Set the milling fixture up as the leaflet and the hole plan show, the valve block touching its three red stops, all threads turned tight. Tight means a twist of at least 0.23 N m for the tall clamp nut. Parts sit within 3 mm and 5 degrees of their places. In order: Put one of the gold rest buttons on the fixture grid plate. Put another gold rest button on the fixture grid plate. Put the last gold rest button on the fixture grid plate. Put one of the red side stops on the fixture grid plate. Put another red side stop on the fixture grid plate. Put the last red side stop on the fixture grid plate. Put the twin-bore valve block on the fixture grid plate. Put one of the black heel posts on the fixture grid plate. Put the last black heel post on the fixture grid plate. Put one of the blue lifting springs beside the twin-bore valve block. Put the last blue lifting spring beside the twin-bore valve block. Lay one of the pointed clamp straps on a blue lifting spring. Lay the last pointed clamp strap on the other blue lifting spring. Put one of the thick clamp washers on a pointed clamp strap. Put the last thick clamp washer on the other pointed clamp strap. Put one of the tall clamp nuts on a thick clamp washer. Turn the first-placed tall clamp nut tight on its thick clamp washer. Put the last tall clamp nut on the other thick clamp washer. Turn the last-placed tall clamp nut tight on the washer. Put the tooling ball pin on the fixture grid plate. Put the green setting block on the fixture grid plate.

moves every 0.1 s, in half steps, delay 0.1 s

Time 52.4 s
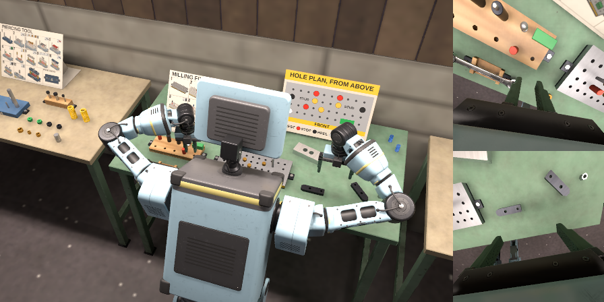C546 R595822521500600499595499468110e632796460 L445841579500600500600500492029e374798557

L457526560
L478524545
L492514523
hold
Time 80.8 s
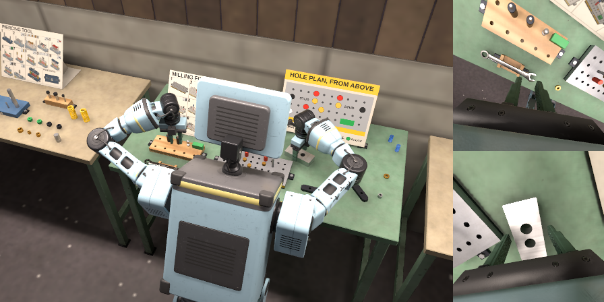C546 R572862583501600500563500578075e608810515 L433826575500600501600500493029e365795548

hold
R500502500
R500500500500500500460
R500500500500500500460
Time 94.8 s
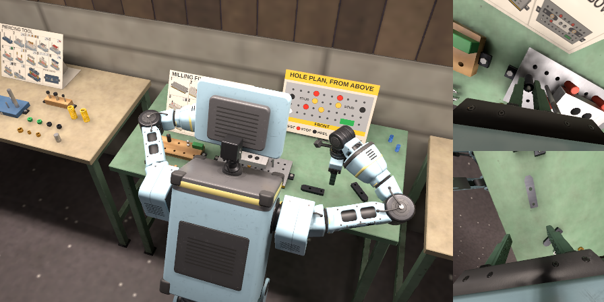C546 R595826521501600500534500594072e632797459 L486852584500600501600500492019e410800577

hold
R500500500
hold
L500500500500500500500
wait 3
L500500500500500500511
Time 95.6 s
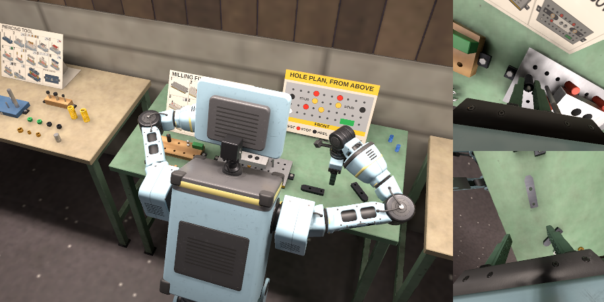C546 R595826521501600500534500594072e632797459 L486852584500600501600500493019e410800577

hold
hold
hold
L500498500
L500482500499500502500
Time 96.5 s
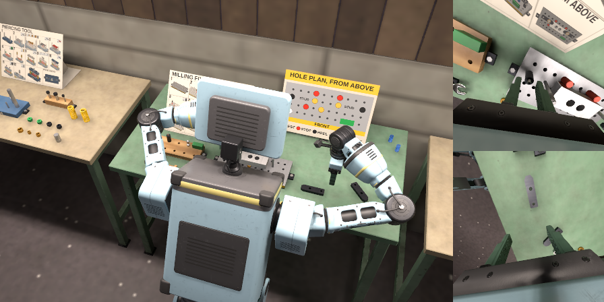C546 R595826521501600500534500594072e632797459 L485844584499600501600501492030e410797577

L434468527
L414476535
L404482539e422498467
L402486540e424500464
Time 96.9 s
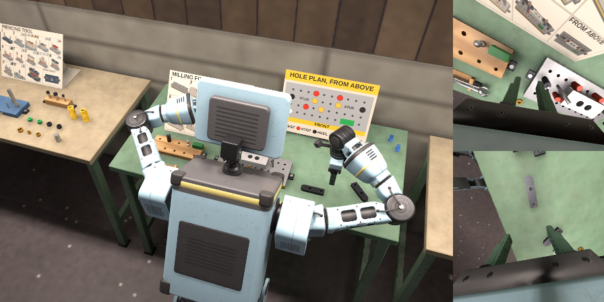C546 R595826521501600500534500594072e632797459 L470838590500600501600500492033e399796573

L402490540e429504462
L402494540e435508461
L401494541e442504461
L401498541
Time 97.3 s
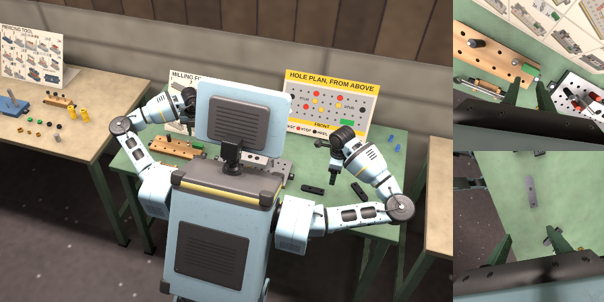C546 R595826521501600500534500594072e632797459 L448836598500600500600500492033e383796565

L401502541
L403510538
L408512537
L426520531
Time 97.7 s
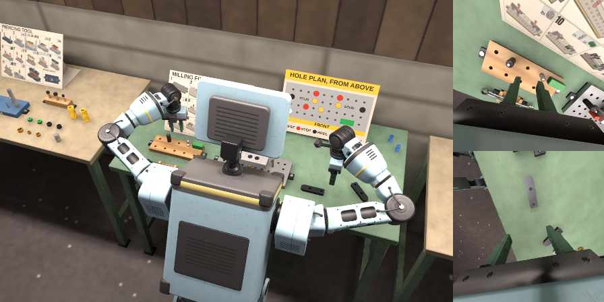C546 R595826521501600500534500594072e632797459 L427837607500600500600500492033e373799557

L447528521
L471522512
hold
hold
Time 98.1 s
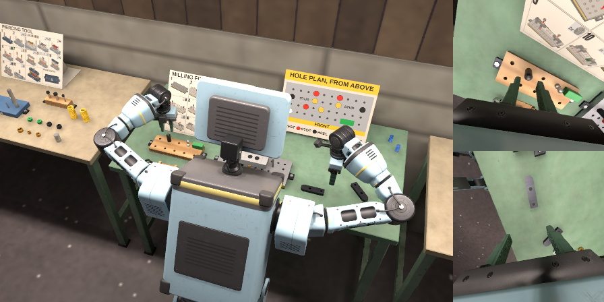C546 R595826521501600500534500594072e632797459 L417841611500600500600500492033e369801553

hold
hold
L500512500
L501526498
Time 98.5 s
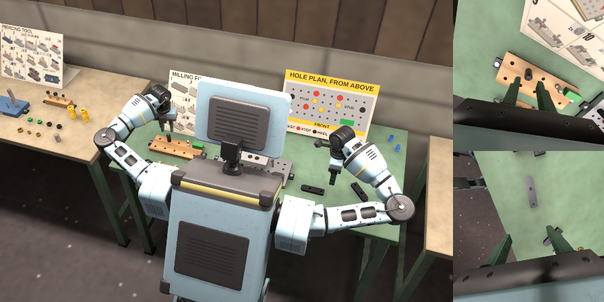C546 R595826521501600500534500594072e632797459 L417841611500600501600500492033e369801553

L499534497
L498532499
L500532500
L500532500
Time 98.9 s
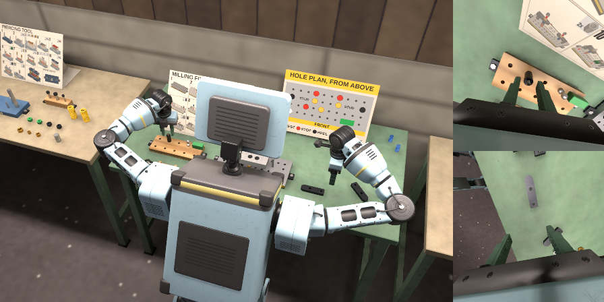C546 R595826521501600500534500594072e632797459 L417848610500600501600500492033e368803553

L500524500
L498512499
L500506500
L500502500
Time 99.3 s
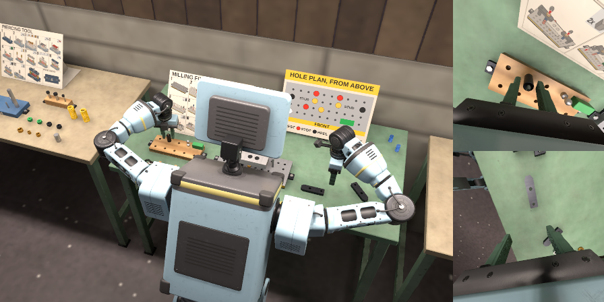C546 R595826521501600500534500594072e632797459 L417852610500600500600500492033e368804552

hold
L500500500500500500467
hold
hold
hold
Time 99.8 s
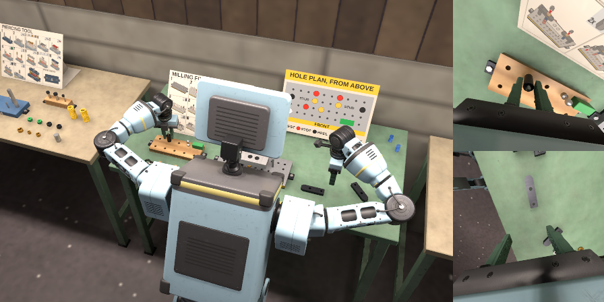C546 R595826521501600500534500594072e632797459 L417852610500600501600500492020e368804552

hold
hold
L499478497
L502458489e497482498
L511456464
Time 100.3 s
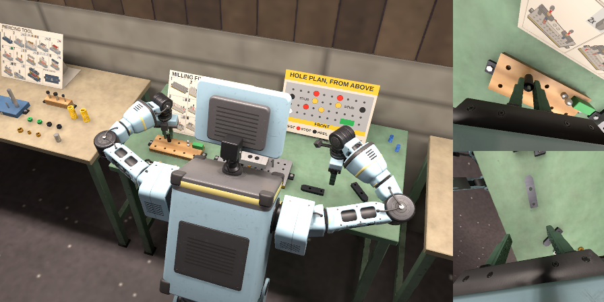C546 R595826521501600500534500594072e632797459 L417851610500600500600500492019e368804552

L522464436
L540470419
L556472412
L570474412
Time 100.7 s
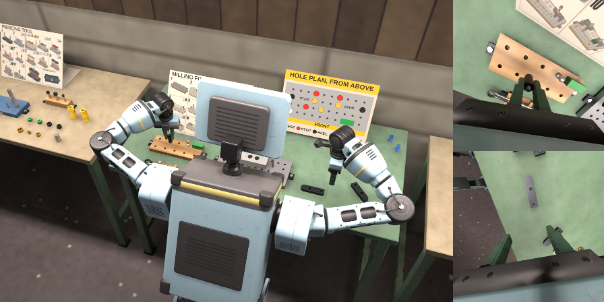C546 R595826521501600500534500594072e632797459 L422843598500600501600501492019e365802549

L578476414
L584478420e532480532
L588480425e546474543
L593480431e557476552
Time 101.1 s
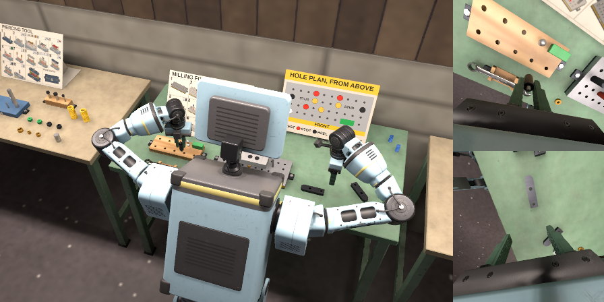C546 R595826521501600500534500594072e632797459 L438838581499600501600501492019e369799553

L597482436e574476559
L601486441e583472560
L604486445e598468558
L606486451e606468553
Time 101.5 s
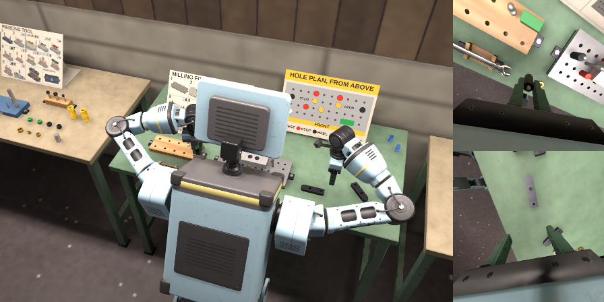C546 R595826521502600499534500594072e632797459 L458835567499600501600501492019e384793565

L608490457e616472545
L607492461e614476537
L610494465e620478527
L613494472e620478517
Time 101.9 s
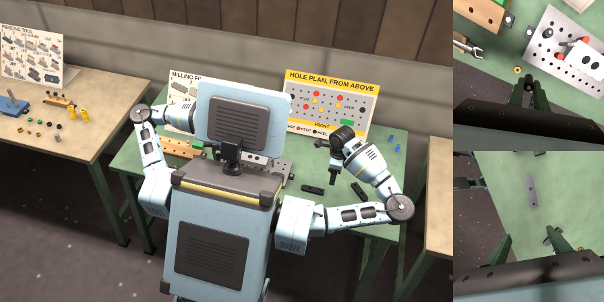C546 R595826521502600499534500594072e632797459 L481832558499600501600501492019e408787575

L612498476
L615502483
L615506487
L614508496
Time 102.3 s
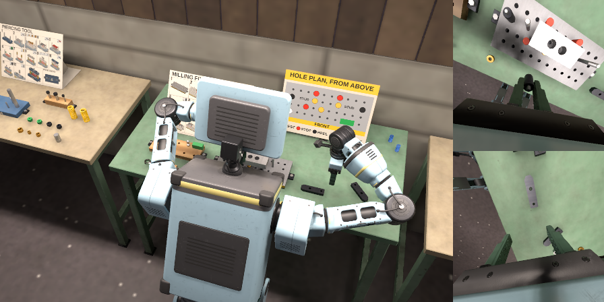C546 R595826521502600499534500594072e632797459 L505832553499600501600501492019e434784577

L614512503e601500479
L613520512
L610526520
L598536529
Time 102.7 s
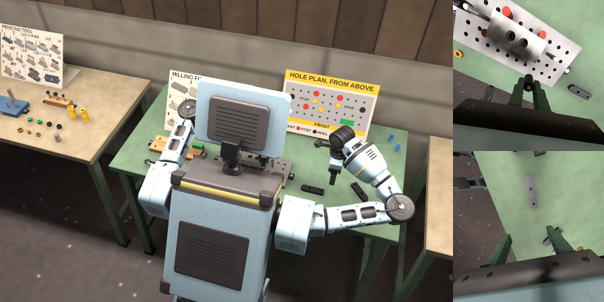C546 R595826521502600500534500594072e632797459 L530834553499600501600501493019e457785572

L584544536
L560548536
L536546530
L514530519
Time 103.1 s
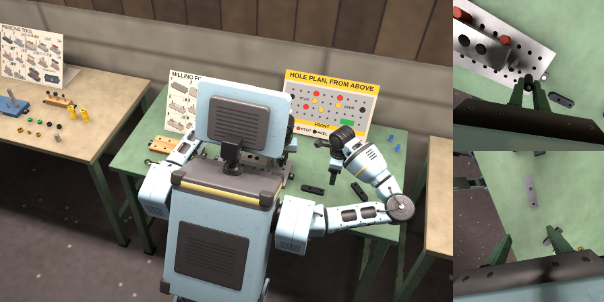C546 R595826521502600500534500594072e632797459 L548843559499600500600501493019e472791567

L504510509
hold
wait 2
L500502500
L500506500
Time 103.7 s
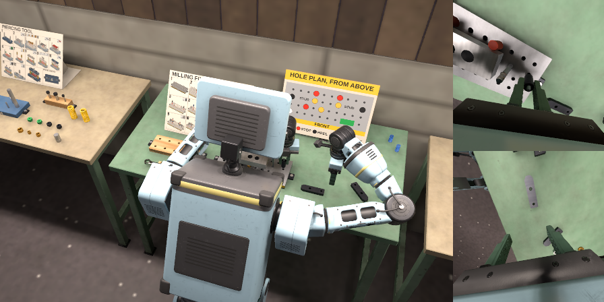C546 R595826521501600500534500594072e632797459 L550847561499600501600501492019e474793566

L500510500
L500514500
L500516500
L500516500
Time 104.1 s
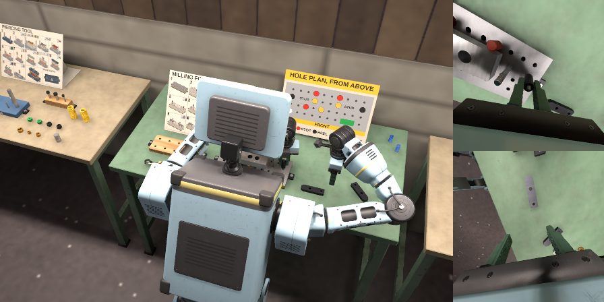C546 R595826521501600500534500594072e632797459 L549849561499600501600501492019e474795566

L500512500
L500510500
L500506500
hold
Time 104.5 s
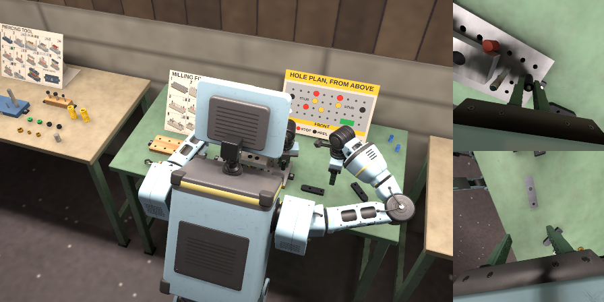C546 R595826521501600500534500594072e632797459 L550852561499600501600501492019e474796567

hold
L500502500500500500511
hold
hold
hold
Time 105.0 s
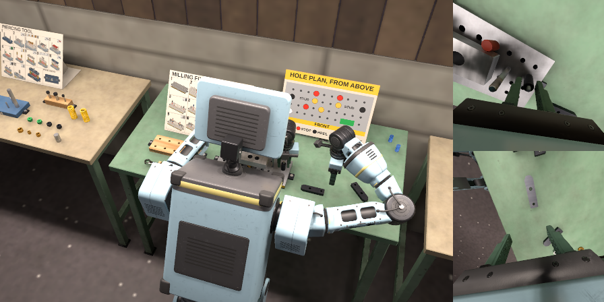C546 R595826521501600500534500594072e632797459 L550852561499600501600501492030e474796567

R510492504500500500462 L500484500
R524478511 L500458500
R547472520 L500434500
R570476528 L500422500
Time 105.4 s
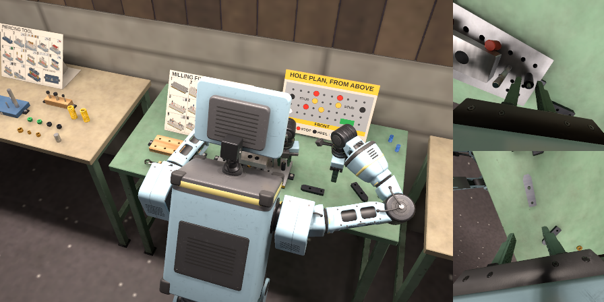C546 R597824522501600499534500594047e632796460 L549848561499600501600501492030e474794566

R586482536500498500500 L490426501
R594486538 L471444505
R596492539 L443458509
R596496539 L415464510e420474532
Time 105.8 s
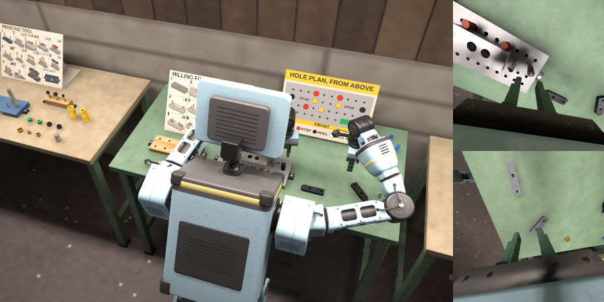C546 R614819529501600499533501594034e632796461 L547833562500600501600500492030e471787566

R596498539 L399466514e402478535
R596500539501498498500 L392472514e395482531
R596504539e493488533 L390478513
R598508540 L390482513
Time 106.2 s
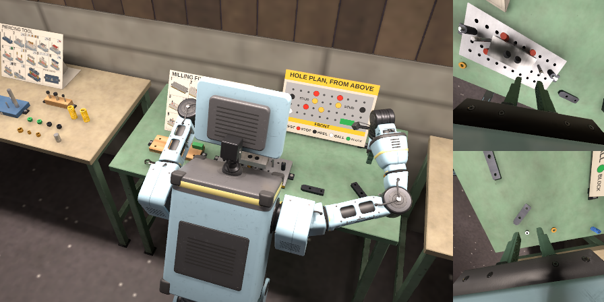C546 R635819537500600499532501595034e632796467 L527826564500600501600500492030e451782573

R596510539 L389484515
R591516539 L388488517
R578522533 L389490515
R559530523 L390490513e392506491
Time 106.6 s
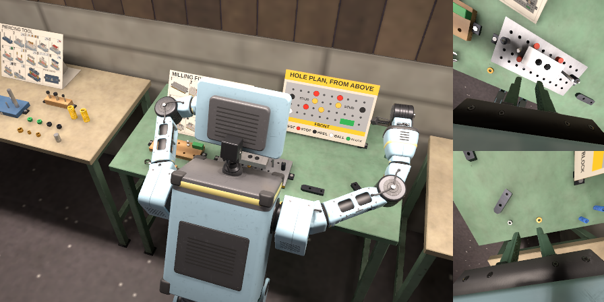C546 R655821545500600499532502595034e629793478 L503823567500600501600500492030e428782576

R536526514 L387492514e392510484
R515512507 L389492515e392514477
L389496515497502501500e393514468
L389496515
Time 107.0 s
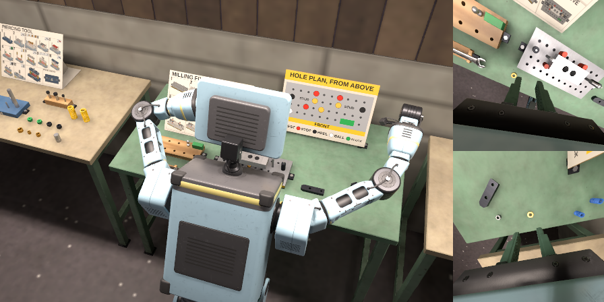C546 R663826549500600498532501595034e627793485 L479821570500600501600500492030e405785573

L389500515
L389502515
L391504516
L393508515
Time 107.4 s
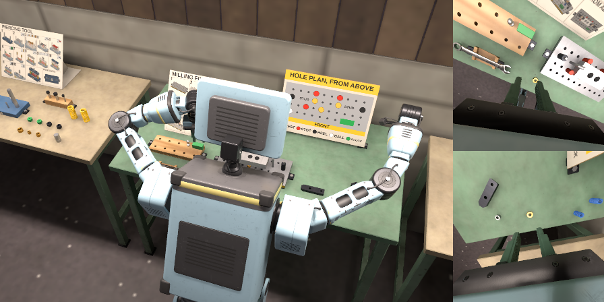C546 R663826549501600499532501595034e627794485 L455821573501600500600500492030e383790563

L405514511e428522438
L428520509
L455518507502500501500
L482512503
